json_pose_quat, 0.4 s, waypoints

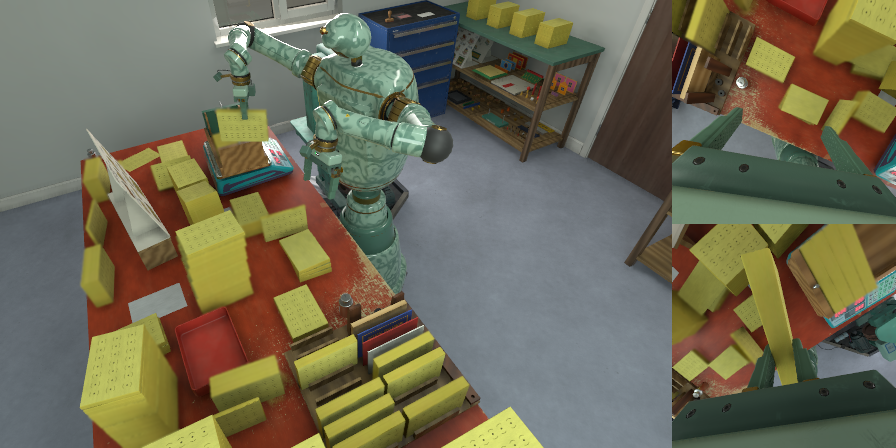R 371 -262 434, 6 -4 -100, -59 -81 0, 24. L 407 245 413, 24 0 -97, 1 -100 0, 110. Base. Camera 944 1059 1156, -43 -59 -68, -78 62 -4
{"right": {"position": [0.371, -0.262, 0.434], "rotation": [0.011, 0.950, -0.311, 0.035], "gripper": 0.024}, "left": {"position": [0.407, 0.245, 0.413], "rotation": [0.000, -0.992, -0.007, -0.123], "gripper": 0.110}, "base": [0.000, 0.000, 0.000]}

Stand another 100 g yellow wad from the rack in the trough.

{"right": {"rotation": [0.012, 0.950, -0.311, 0.035], "gripper": 0.022}, "left": {"position": [0.408, 0.246, 0.412]}, "base": [-0.006, -0.012, -0.026]}
